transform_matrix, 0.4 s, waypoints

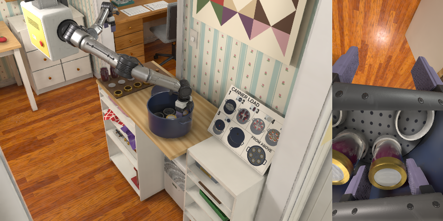R 350 -782 950, 0 0 -100, 97 23 0, 62. L 595 338 1024, 0 0 -100, 0 -100 0, 94. Base. Camera -654 -1792 2083, 52 60 -62, 76 -66 0
right matrix: -0.229 0.973 0.003 0.350 0.973 0.229 -0.001 -0.782 -0.002 0.003 -1.000 0.950; gripper: 0.062
left matrix: 1.000 0.000 -0.001 0.595 0.000 -1.000 0.000 0.338 -0.001 0.000 -1.000 1.024; gripper: 0.094
base: 0.000 0.000 0.000

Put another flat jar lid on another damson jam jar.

right matrix: -0.288 0.958 0.001 0.356 0.958 0.288 0.002 -0.762 0.002 0.001 -1.000 1.000
left matrix: 1.000 0.000 0.000 0.595 0.000 -1.000 0.000 0.338 0.000 0.000 -1.000 1.024
